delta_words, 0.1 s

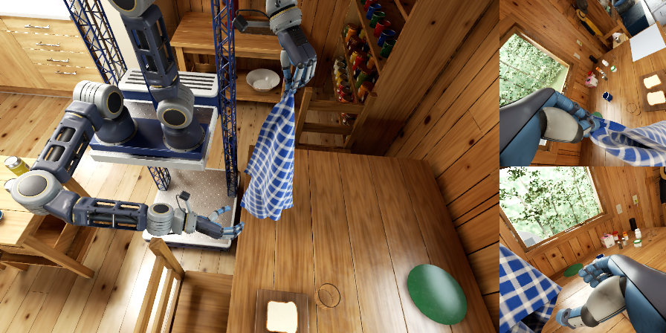R -31 738 344, 76 29 58, 61 -1 -79, 56, tips 12 5 104, 17 73 105, 4 73 105, -11 74 102. L 106 358 484, 6 100 -6, -57 8 81, 0, tips 20 -35 104, 18 -44 106, 4 -34 103, -10 -39 103. Camera 1116, 2 81 59, 100 -2 0

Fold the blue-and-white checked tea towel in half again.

R left 9 up 4 away 24 tipaway 1 cw 10 tipright 2 open 1t500499500i500500500r500500500 L right 11 up 12 near 6 tipnear 2 ccw 11 tipright 2t499463474i495530482m501507494r500499500
